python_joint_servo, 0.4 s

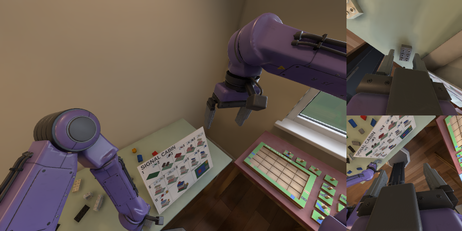R joints 152 50 65 110 -1 -127 101, 377 -196 519, 0 0 -100, 0 -100 0, 94. L joints 119 -6 26 137 45 30 24, 236 117 56, 0 1 -100, 89 -46 0, 50. Torso joints 825. Base. Camera 134 -10 770, 75 -8 -65, -11 -99 0
right.servo_j([2.661, 0.870, 1.141, 1.914, -0.010, -2.224, 1.764])
right.gripper.move(0.094)
left.servo_j([2.069, -0.110, 0.458, 2.389, 0.788, 0.525, 0.416])
left.gripper.move(0.050)
torso.move(0.825)
base.move(0.000, 0.000, 0.000)

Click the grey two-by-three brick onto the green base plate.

right.servo_j([2.661, 0.872, 1.141, 1.914, -0.010, -2.225, 1.763])
left.servo_j([2.050, -0.132, 0.487, 2.367, 0.814, 0.536, 0.416])
